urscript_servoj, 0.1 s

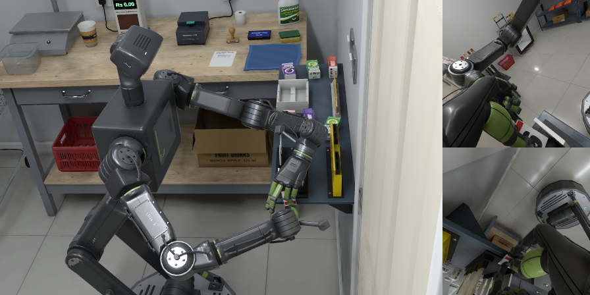R joints 52 39 -48 82 108 -82 116, 496 -90 6, -12 99 -1, -9 -2 -100, 0, tips 15 38 124, 23 51 126, 6 54 125, -9 41 57, -22 41 52. L joints 71 2 -54 60 100 -90 -58, 467 -94 32, -19 -14 -97, 37 91 -20, 96, tips 16 9 123, 23 -104 125, 6 -106 125, -10 -40 66, -22 -39 59. Torso joints 411. Base. Camera 707 -1403 1188, -24 78 -58, 97 22 -10
servoj([0.9127, 0.6864, -0.8351, 1.4381, 1.8933, -1.4261, 2.0306]) # right
rq_move(255) # right
set_thumb([0.015, 0.038, 0.124]) # right
set_index([0.023, 0.051, 0.126]) # right
set_middle([0.006, 0.054, 0.125]) # right
set_ring([-0.009, 0.041, 0.057]) # right
set_little([-0.022, 0.041, 0.052]) # right
servoj([1.2318, 0.0335, -0.9487, 1.0392, 1.7520, -1.5656, -1.0037]) # left
rq_move(0) # left
set_thumb([0.016, 0.009, 0.123]) # left
set_index([0.023, -0.104, 0.125]) # left
set_middle([0.006, -0.106, 0.125]) # left
set_ring([-0.010, -0.040, 0.066]) # left
set_little([-0.022, -0.039, 0.059]) # left
set_torso([0.411])
set_base([0.000, 0.000, 0.0000])

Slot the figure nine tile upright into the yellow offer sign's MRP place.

servoj([0.9128, 0.6867, -0.8349, 1.4396, 1.8941, -1.4258, 2.0313]) # right
set_thumb([0.016, 0.051, 0.120]) # right
set_index([0.023, 0.048, 0.124]) # right
set_middle([0.006, 0.048, 0.123]) # right
set_ring([-0.011, 0.042, 0.056]) # right
set_little([-0.021, 0.042, 0.050]) # right
servoj([1.2418, 0.0313, -0.9354, 1.0477, 1.7622, -1.5746, -0.9852]) # left
set_thumb([0.015, 0.007, 0.123]) # left
set_index([0.023, -0.106, 0.125]) # left
set_middle([0.006, -0.107, 0.126]) # left
set_ring([-0.010, -0.041, 0.066]) # left
set_little([-0.021, -0.039, 0.059]) # left
